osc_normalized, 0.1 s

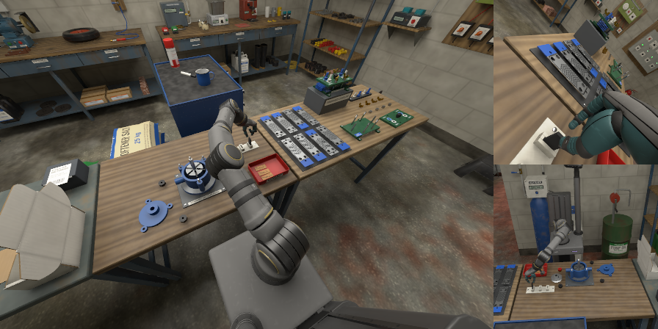R 598 -187 86, 0 0 -100, -1 -100 0, 7, tips 13 25 105, 13 53 106, 6 37 63. Base. Camera 9 125 660, 56 -28 -78, -45 -89 0

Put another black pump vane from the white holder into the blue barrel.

[0.000, 0.000, 0.000, 0.000, 0.000, 0.000, 0.82, 0.000, 0.000, 0.000, 0.000, 0.000, 0.000, 0.000, 0.000, 0.000, 0.000, 0.000, 0.000]
